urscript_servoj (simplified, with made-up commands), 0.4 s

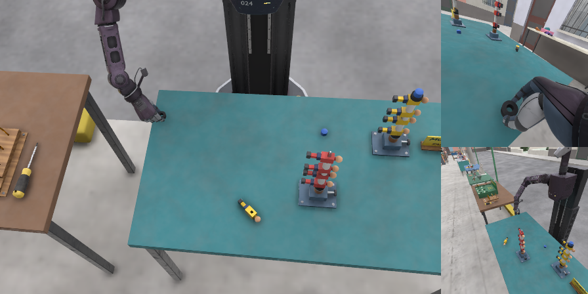R joints 16 79 -62 87 146 -31 -68, 333 -341 47, -19 33 -92, 87 49 0, 16, tips 12 18 104, 13 58 106, 6 36 58, -8 34 51, -18 33 47. Torso joints 686. Base. Camera 1130 43 1394, -45 -11 -89, -7 99 -8
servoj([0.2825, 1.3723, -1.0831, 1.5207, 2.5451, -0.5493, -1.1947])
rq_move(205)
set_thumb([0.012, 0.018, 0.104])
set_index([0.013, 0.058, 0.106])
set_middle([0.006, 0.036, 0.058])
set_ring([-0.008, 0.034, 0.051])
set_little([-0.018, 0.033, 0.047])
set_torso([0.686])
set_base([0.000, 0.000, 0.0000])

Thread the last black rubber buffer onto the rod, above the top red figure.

servoj([0.5261, 1.4535, -1.0938, 1.8150, 2.1235, -0.5590, -0.5934])
rq_move(251)
set_thumb([0.012, 0.023, 0.103])
set_index([0.013, 0.052, 0.105])
set_ring([-0.008, 0.035, 0.051])
set_base([0.000, 0.000, 0.0001])
